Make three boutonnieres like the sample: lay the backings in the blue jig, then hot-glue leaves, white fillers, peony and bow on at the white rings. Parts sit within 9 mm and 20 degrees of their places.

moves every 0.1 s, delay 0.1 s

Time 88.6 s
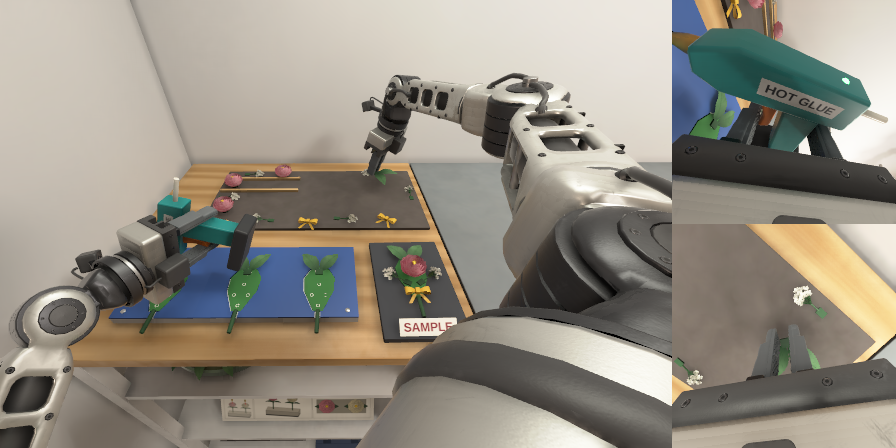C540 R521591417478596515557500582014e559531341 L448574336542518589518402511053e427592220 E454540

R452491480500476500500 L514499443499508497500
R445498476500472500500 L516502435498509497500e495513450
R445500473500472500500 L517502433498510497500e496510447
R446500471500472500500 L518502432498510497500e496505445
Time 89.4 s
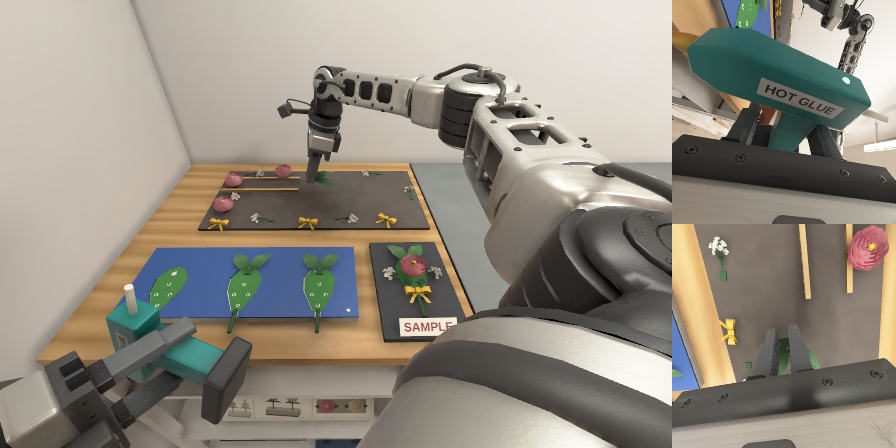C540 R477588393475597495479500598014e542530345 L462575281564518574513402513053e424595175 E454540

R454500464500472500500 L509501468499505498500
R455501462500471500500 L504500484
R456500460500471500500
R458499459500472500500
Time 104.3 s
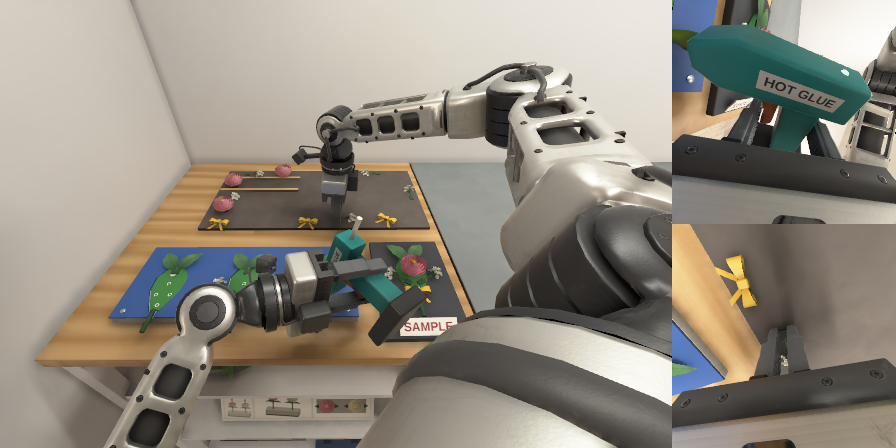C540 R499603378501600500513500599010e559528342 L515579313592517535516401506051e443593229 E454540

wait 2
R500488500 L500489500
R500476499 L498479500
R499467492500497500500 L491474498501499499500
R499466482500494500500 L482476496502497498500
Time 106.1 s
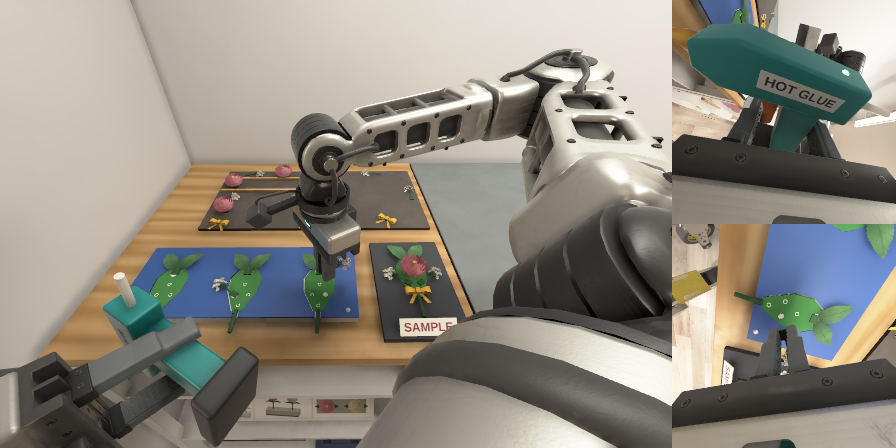C540 R495589323500600500446500584010e565525339 L466568278571514569511401509051e425596177 E454540

R500501500500500500500 L493527481497497502500
L497516492499499501500
L499507498
hold
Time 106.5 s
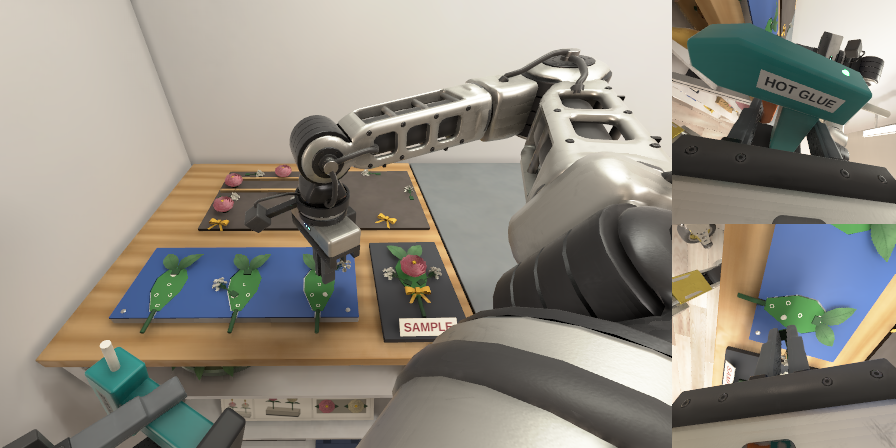C540 R495589323500600500446500584010e565525339 L464576273568517571512401512051e428595167 E454540

L500500500
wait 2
R500504500
R500510500
R499517500500499500500
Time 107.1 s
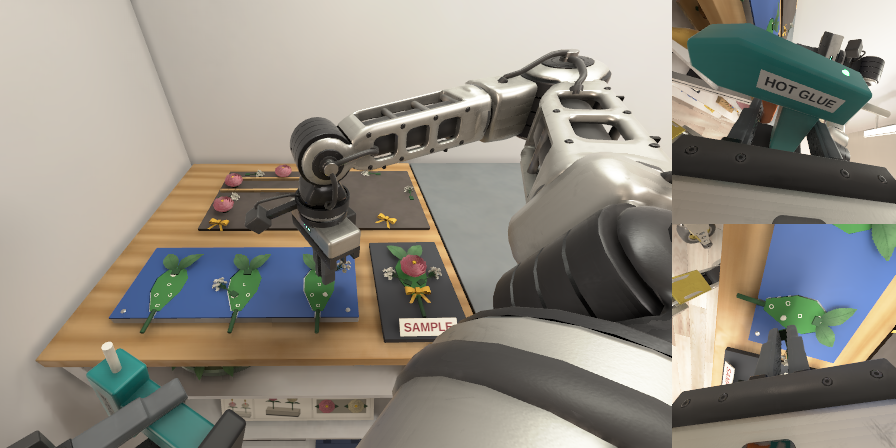C540 R495591323500600500446500584010e564525339 L464576273568517571512401512051e428595167 E454540

R499521499
R500521500
R500517500
R500512500
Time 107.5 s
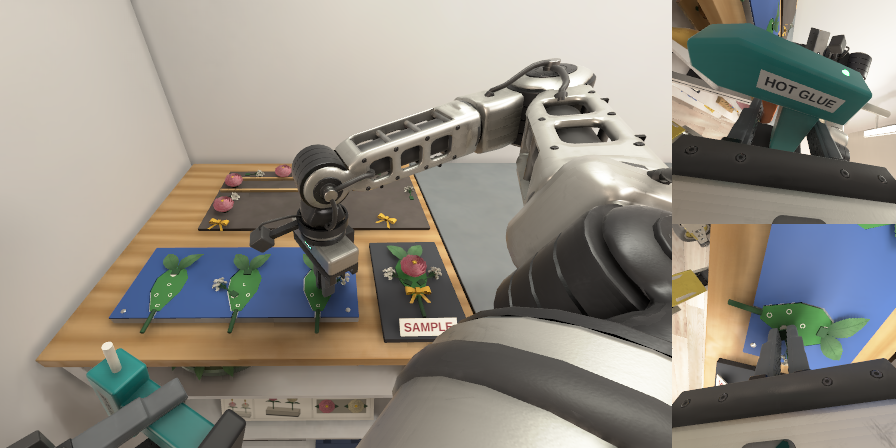C540 R495598323501600500445500583010e563527340 L464576273568517571512401512051e427595167 E454540

R500507500
R500503500
R500501500500500501510
R500501500500500501507
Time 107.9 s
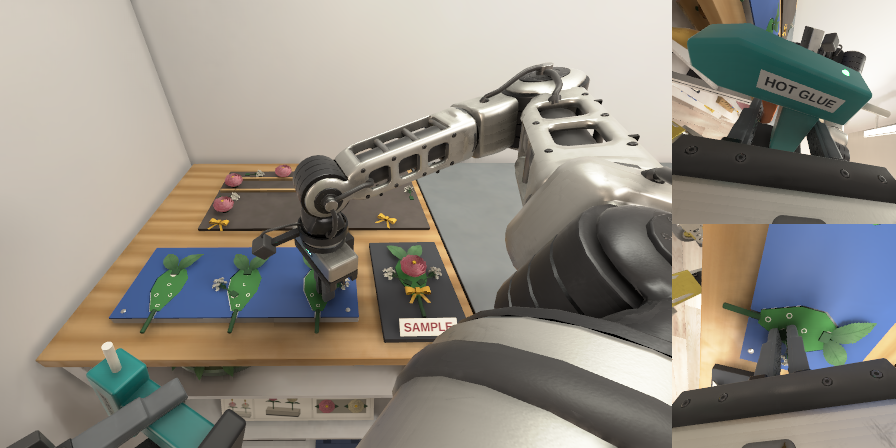C540 R495601323500600500445500583020e563528340 L464576273568517571512401512051e428595167 E454540

hold
hold
hold
hold
R500489500 L500494500
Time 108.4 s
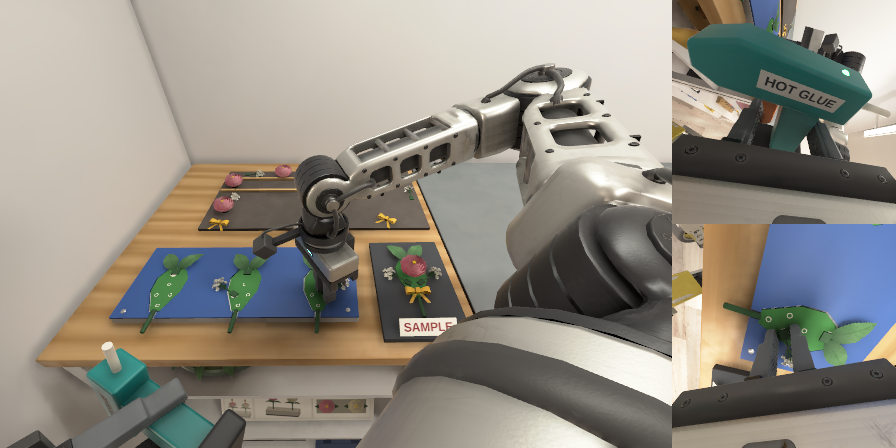C540 R495601323500600500445500583017e563529340 L464576273568517571512401512051e428595168 E454540

R500478502500501500500 L501490502
R502471509500506501500 L504491509501503500500
R505472519499512501500 L509496520502507500500
R508482537498522503500 L516498537504513500500
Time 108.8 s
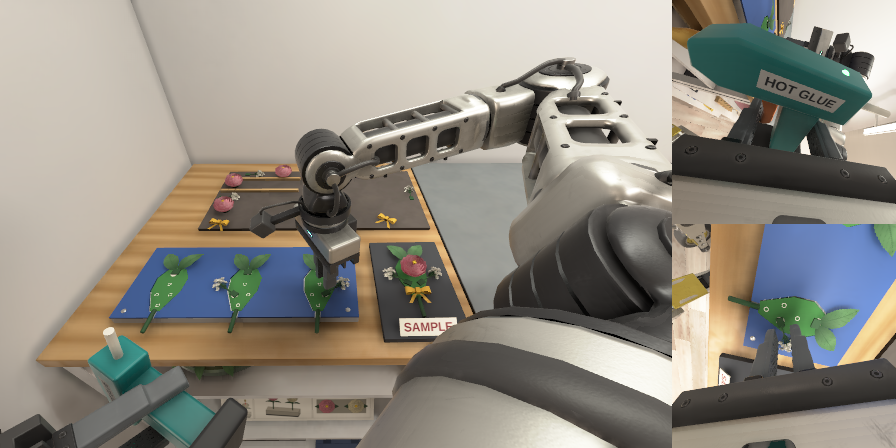C540 R496590327499600500452500588017e567527338 L466573277572516568513401510051e426596175 E454540

R511494551498531505517 L523498550506518499500e502508576
R514500560499536506500 L527498557506521499500e506501584
R515500563500537506500 L527500556506521500500
R514499564501538506500 L521507545506517500500
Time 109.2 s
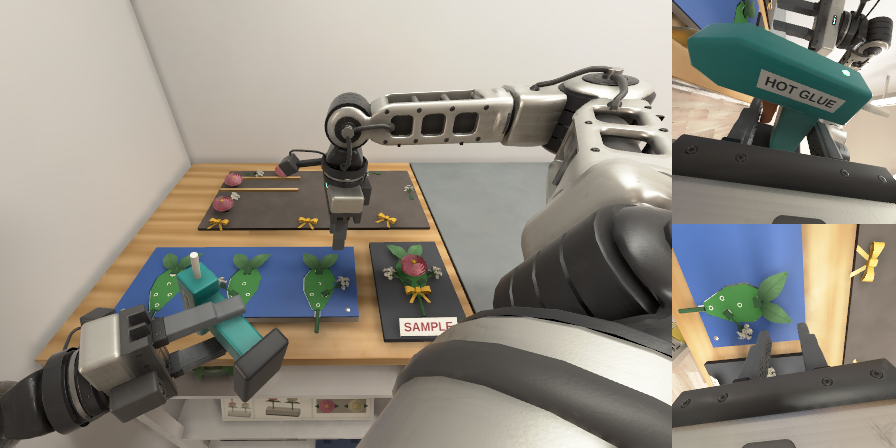C540 R501588351490600500500500600034e576529334 L476573300588511546513401498051e427596208 E454540

R515500563501538506500 L515516532504512500500
R515500563502538506500e499498499 L508517517502506500500
R515500564503538505500e493495504 L502512506
R514499565505538505500 L500507500
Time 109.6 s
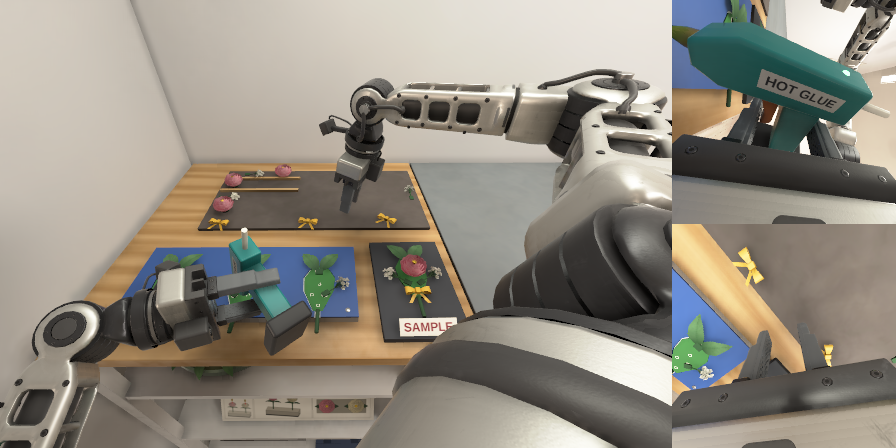C540 R506589374485599508548501588034e577530333 L480578309593509535513401492051e430594220 E454540

R515499565505538504500
R516500565506538504500 L500500500
R516500565506538503500
R516499564507537502500
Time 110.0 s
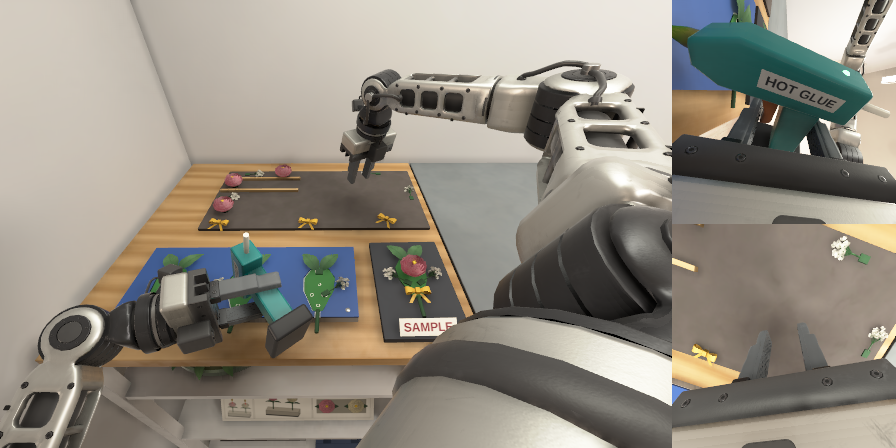C540 R513589402487597523587500549034e571528337 L480580309593509536513401492051e431594219 E454540

R515499559506534501500
R512500545505526500500
R507500529504517500500
R502500514503508500500
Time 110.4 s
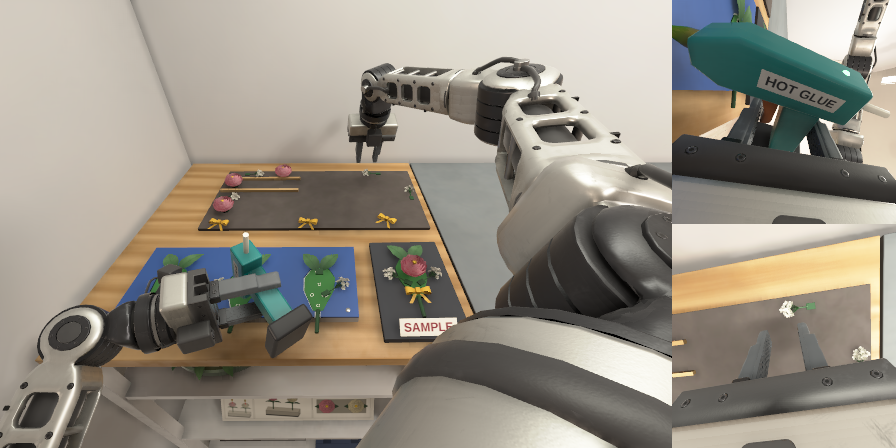C540 R519588424498595532600500507034e556528342 L480580309593509536513401493051e431594219 E454540

hold
R499500501
hold
hold
R500505503 L500499500500500500490
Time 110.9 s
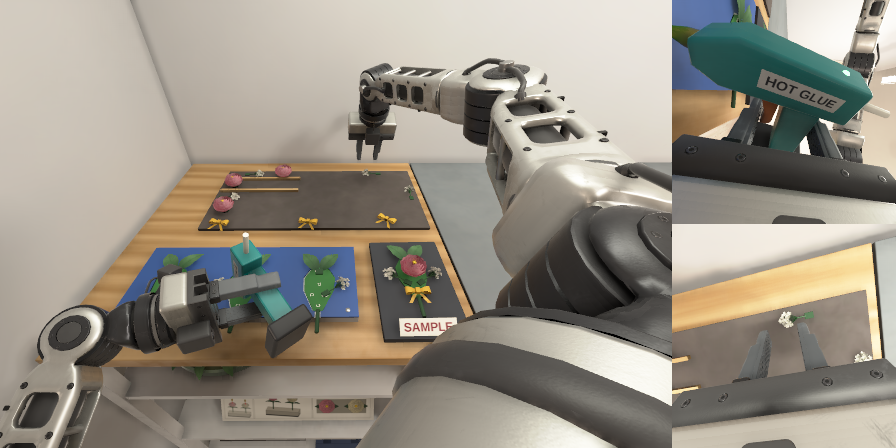C540 R519588426499594534600500502034e552528343 L480580309593509536513401493051e431594219 E454540

R500511507500501499500
R500519509
R500523508
R500522505
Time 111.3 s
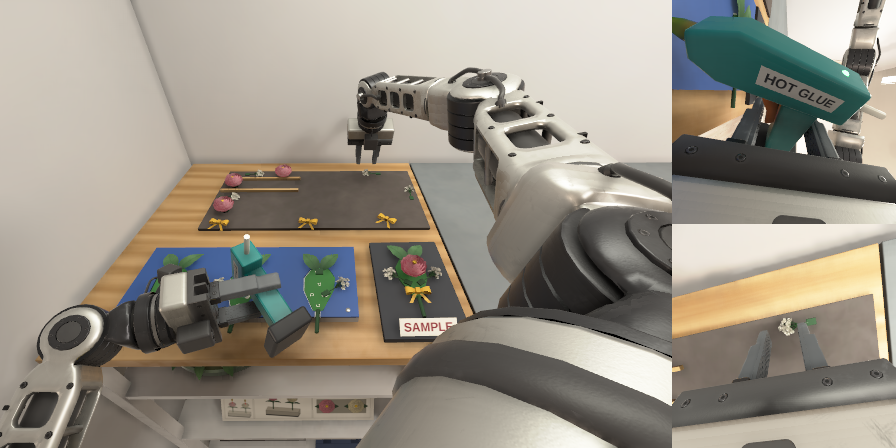C540 R520595429500594534600499502034e546532344 L480580309593509536513401493046e431594219 E454540

R500518502
R500513500
R500508500
hold
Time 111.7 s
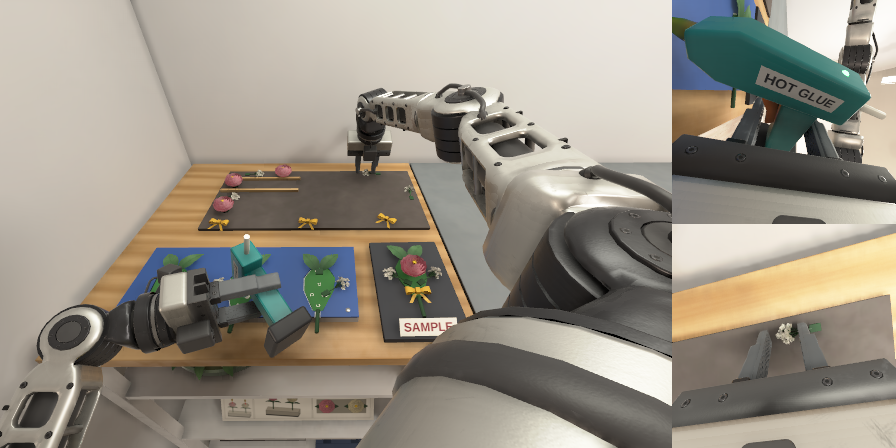C540 R519601430500594534600499502034e544535345 L480580309593509536513401493046e431594219 E454540

hold
R500500500500500500485 L500500500500500500510
L500500500500500500506
hold
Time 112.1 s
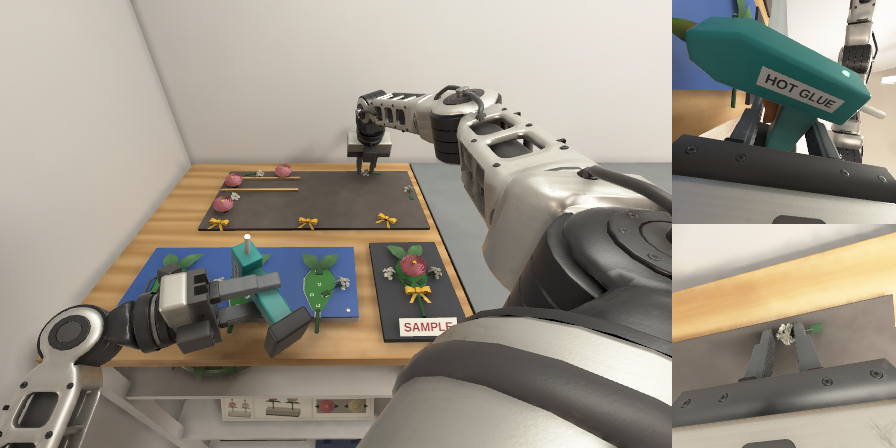C540 R519602430500594534600499502021e544536345 L480580309593510536513401493055e431594219 E454540

hold
hold
R500500500500500500497
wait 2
R500488500 L500489500
R499476499500499501500 L499480498
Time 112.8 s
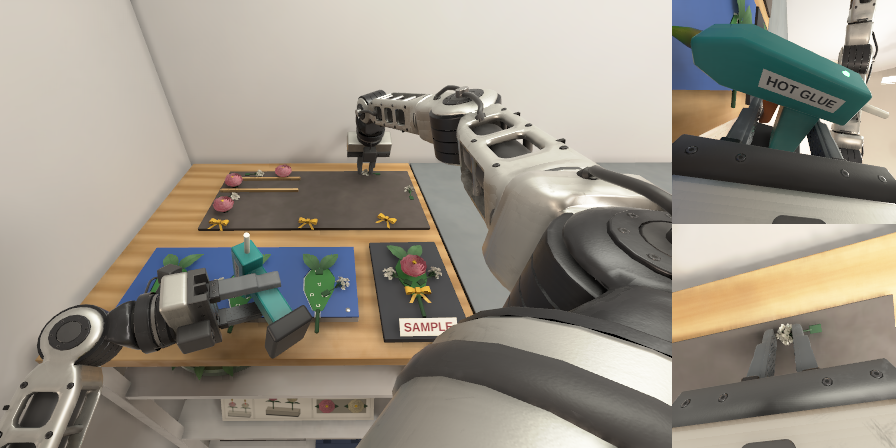C540 R519601430500594534600499502021e543536345 L480580309593510536513401493053e431594219 E454540

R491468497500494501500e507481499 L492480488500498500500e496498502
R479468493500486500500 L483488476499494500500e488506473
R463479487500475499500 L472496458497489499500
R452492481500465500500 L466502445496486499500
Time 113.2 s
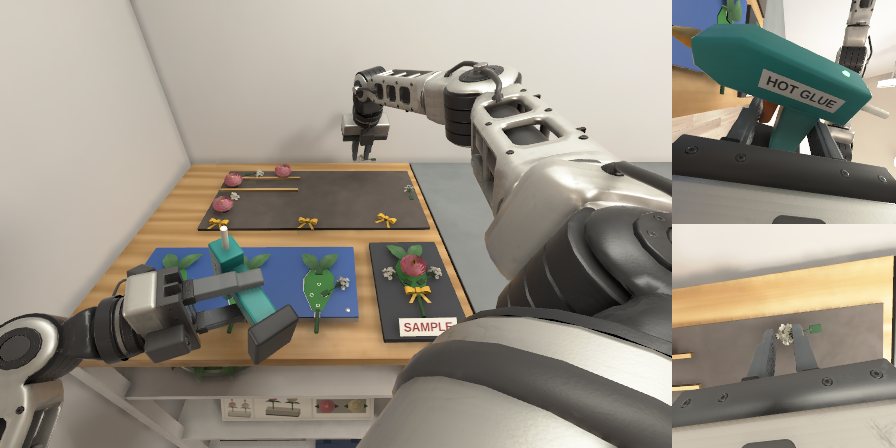C540 R513589428495594534599500516021e546529344 L475573301590510541513401495053e428594215 E454540

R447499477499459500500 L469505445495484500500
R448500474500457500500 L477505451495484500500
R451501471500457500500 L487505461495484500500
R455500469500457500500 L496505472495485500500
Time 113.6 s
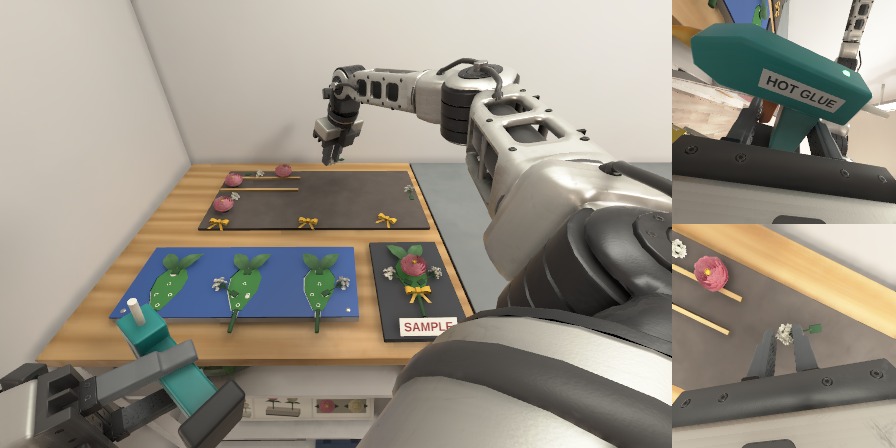C540 R492588418477594525572499569021e545529345 L464575279578514560513401505052e424597184 E454540

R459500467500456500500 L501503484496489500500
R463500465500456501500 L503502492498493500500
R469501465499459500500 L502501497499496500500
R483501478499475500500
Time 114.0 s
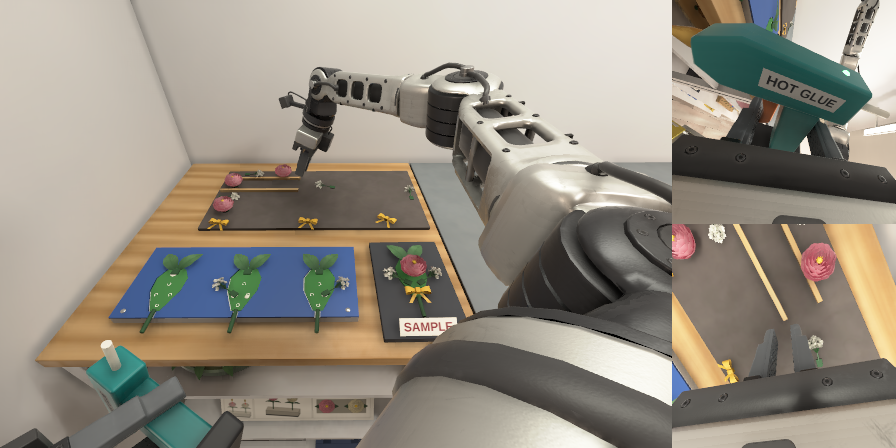C540 R475588403467594506517500599018e541530345 L464576273568517571512401512053e427595168 E454540

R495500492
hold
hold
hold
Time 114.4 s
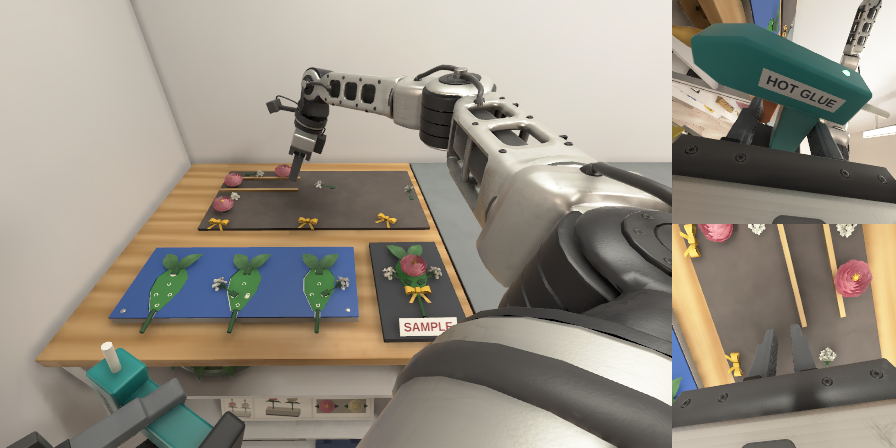C540 R472588399466594500503501600018e538531345 L464576273568517571512401512053e428595167 E454540

R503500504500505499500
R507500508500511498500
R513500513499521496500
R519501517499529495500
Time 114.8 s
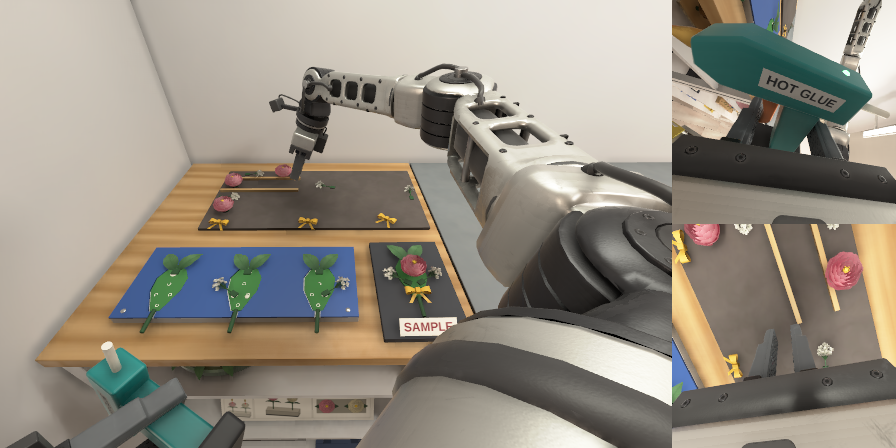C540 R475588402470595505519501598018e539530345 L464576273568517571512401512053e428595167 E454540

R522500517498533494500
R525500514497535494503
R525500510496536495500
R525500507496536495500
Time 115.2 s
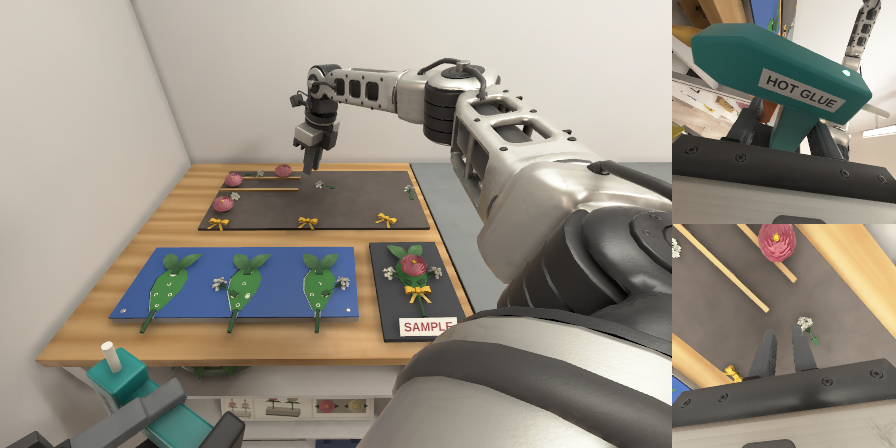C540 R485588408483598513565501576021e540528345 L464576273568517571512401512053e428595167 E454540

R524501503495535495500
R522501500494535496500
R520500497494535497500
R517500495494535498500
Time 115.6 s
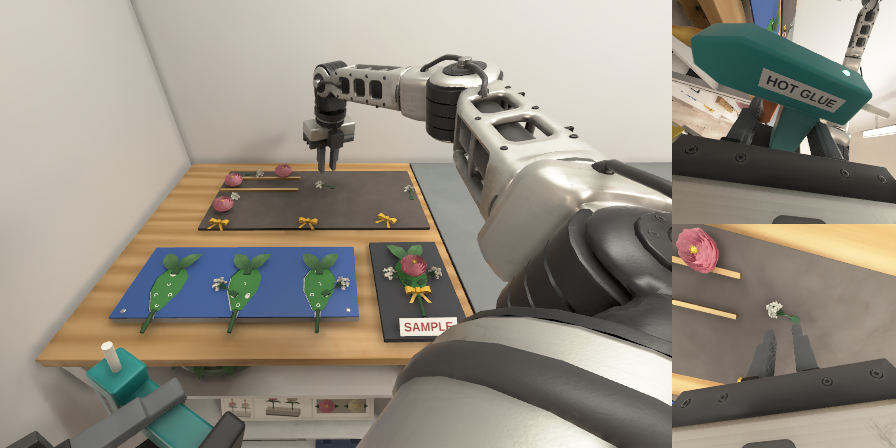C540 R495588409495599511594500534021e540527345 L464576273568517571512401512053e428595167 E454540

R515500493494536499500
R512500492493536500500
R509500491493535501500
R505500492493535501500e498497499
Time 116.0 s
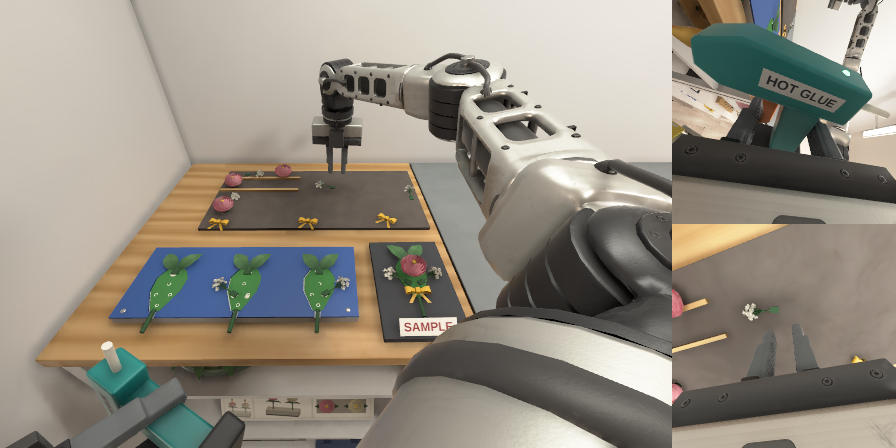C540 R499588406500600504599501489021e540527345 L464576273568517571512401512053e428595167 E454540

R502500493494535502500
R499499494494535503500
R498500495494536504500
R496500498495536504500
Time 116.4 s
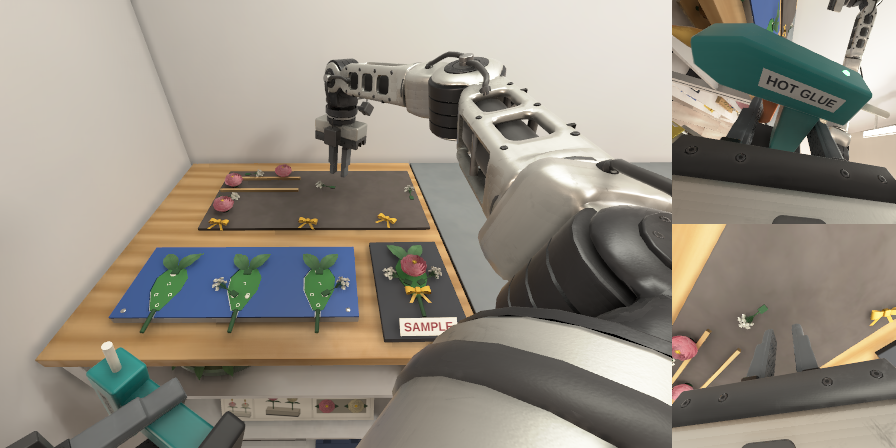C540 R500588403496600496581501441021e540527345 L464576273568517571512401512053e428595167 E454540

R493500501496535505500
R492500504496535506500
R492500507497536506500
R492499511498535506500
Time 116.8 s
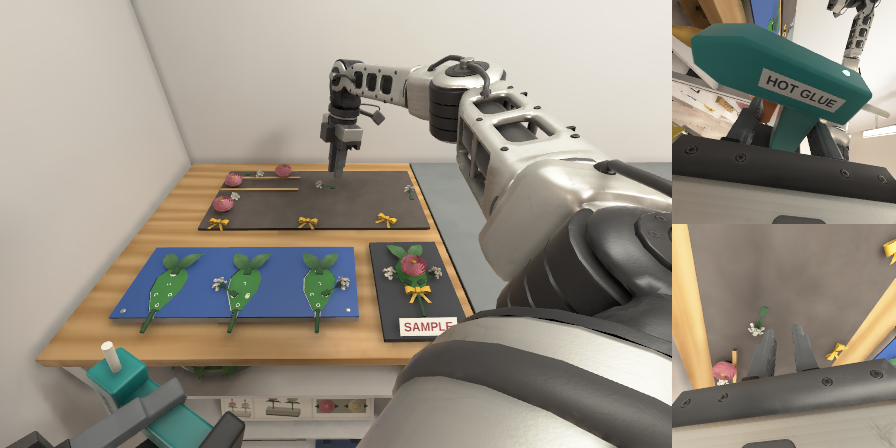C540 R497588404486599494540500408021e541528345 L464576273568517571512401512053e428595167 E454540

R493499514498534506500
R494499515499532506500
R496500513500525505500
R498500509501516503500
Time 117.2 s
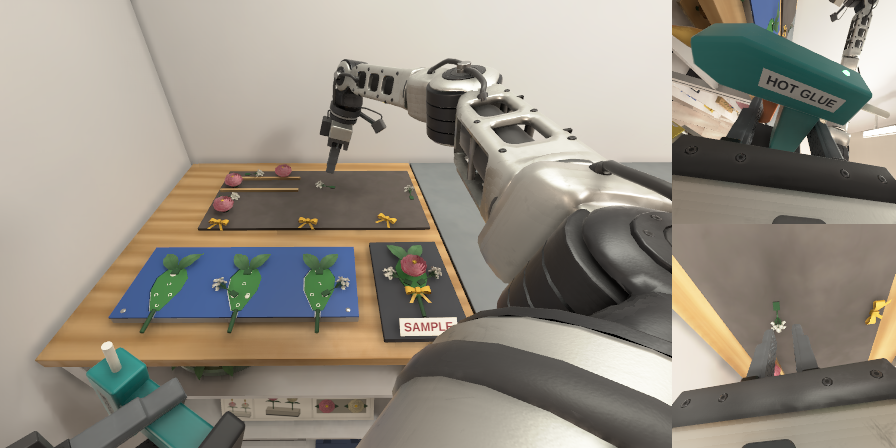C540 R494588410476597502489500401021e540529345 L464576273568517571512401512052e428595167 E454540

R500500505500508502500
hold
R500500500500500500500
hold
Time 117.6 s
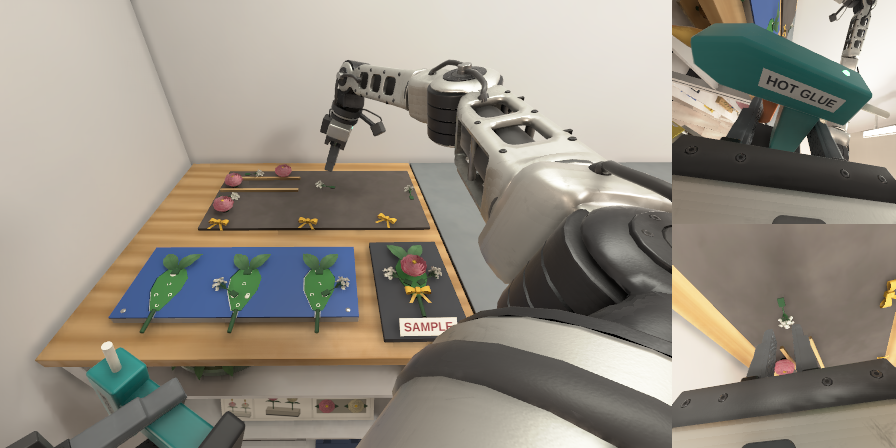C540 R494588412474597504482500402021e540529345 L464576273568517571512401512052e428595167 E454540

R500500500
R501505499
R501512499
R501520499
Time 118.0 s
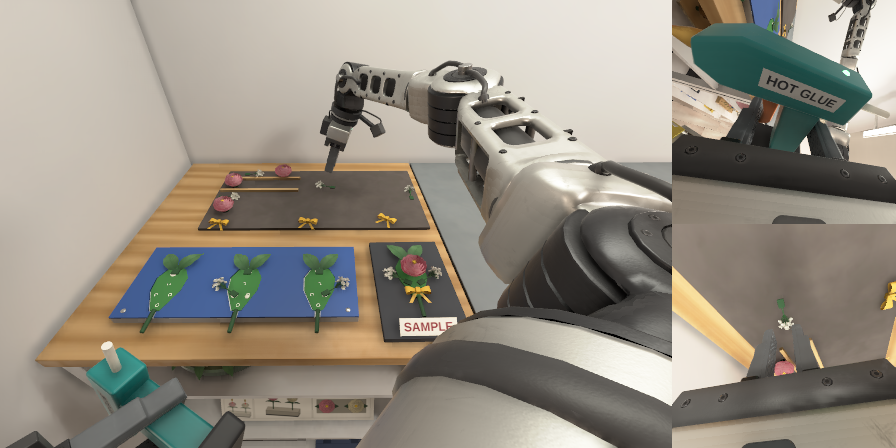C540 R494590411474597504483500402021e541530345 L464576273568517571512401512052e428595167 E454540

R501525499501501499500
R501524499
R501520500500500500500
R500514500
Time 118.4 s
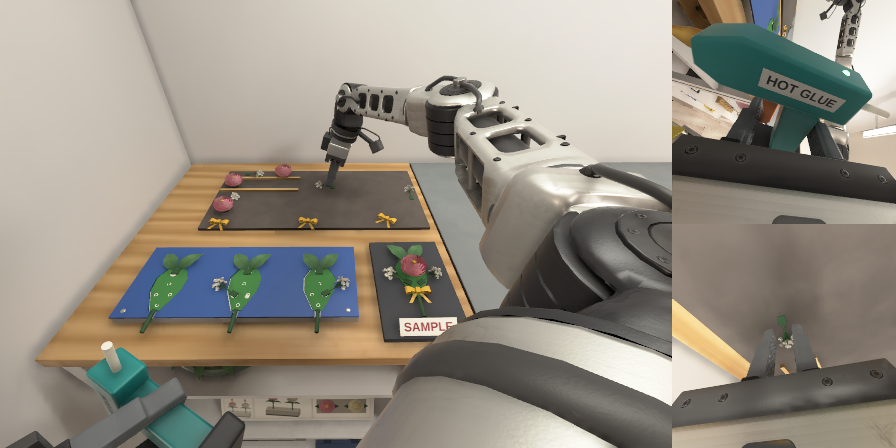C540 R495600411475597505482500402021e541534345 L464576273568517571512401512052e428595167 E454540

R500508500
R500504500
hold
hold
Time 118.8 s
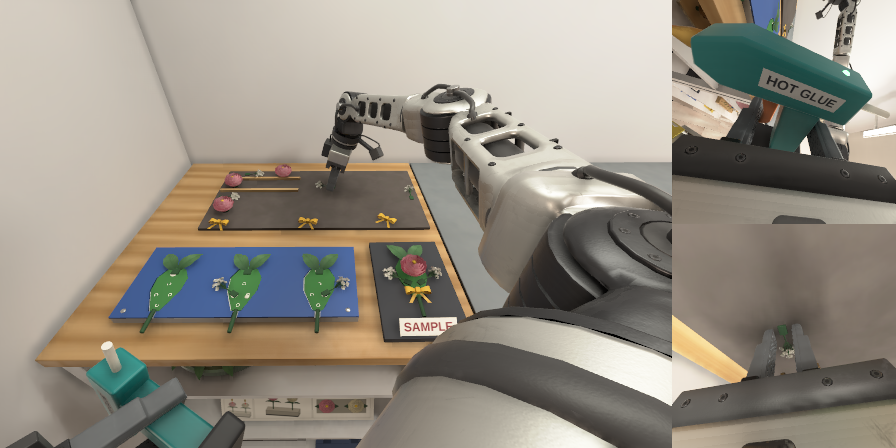C540 R495602411475597505482500402021e540535345 L464576273568517571512401512052e428595167 E454540

R500500500500500500488
hold
hold
R500500500500500500497
hold
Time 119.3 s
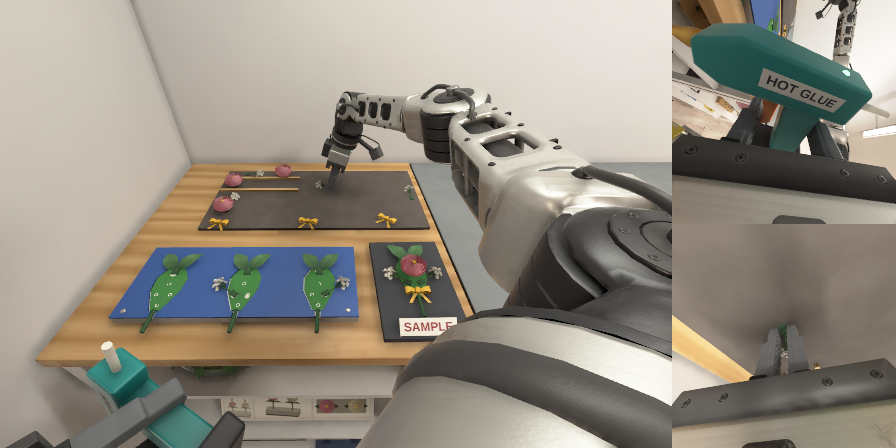C540 R495602411475597505482500402010e540535345 L464576273568517571512401512052e428595167 E454540

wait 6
R501500500
hold
hold
hold
R500488500 L500489500
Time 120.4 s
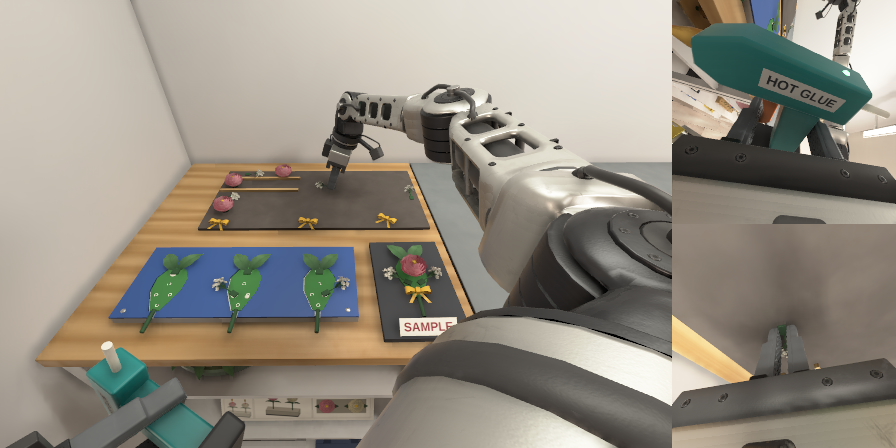C540 R495602411475597505482500402009e540535345 L464576273568517571512401512052e428595167 E454540

R499476499500499500500 L500480500
R495467496500494500500 L501481499
R491467491500487500500 L502490499
R483477482500476500500 L501504500
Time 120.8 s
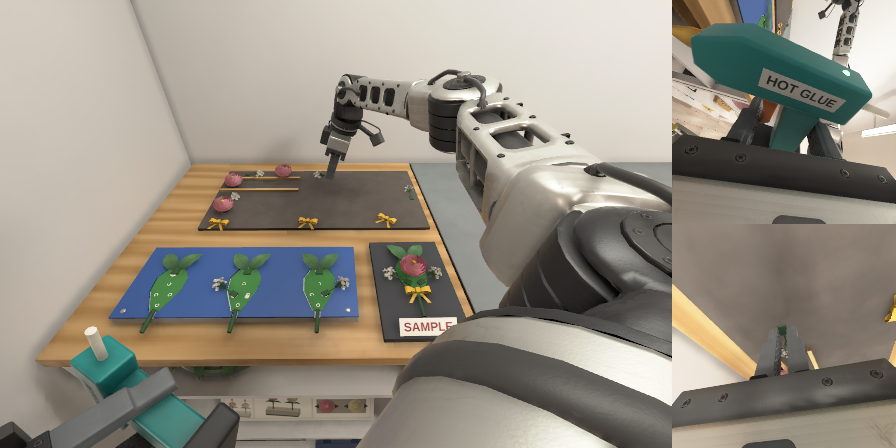C540 R494592410475597503488500401009e541532345 L465570273568517571512401512053e425595170 E454540

R477491475500466500500 L501516500
R473499471500460499500 L500517500
R474501470500458499500e483498500 L500511500
R476501469500458500500e483497501 L500505500
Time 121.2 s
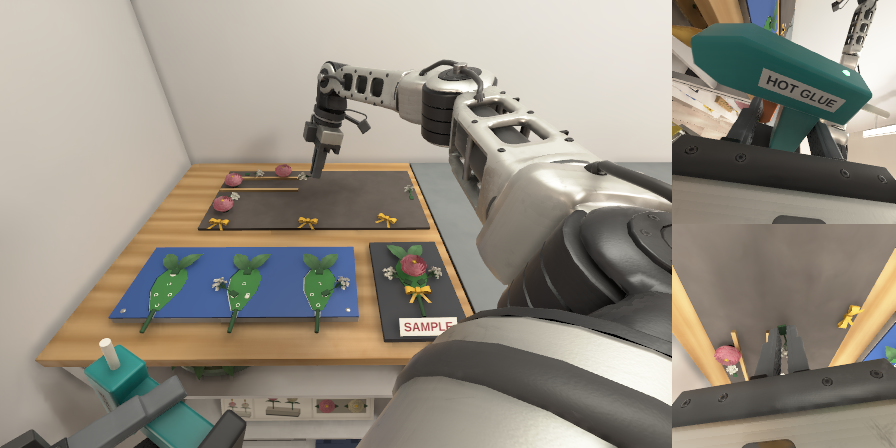C540 R484588399477597491538500407009e539529345 L465575273568517571512401512053e427595168 E454540

R478500468499458500500
R480500468499458500500
R482500468500458500500
R484501468500458500500
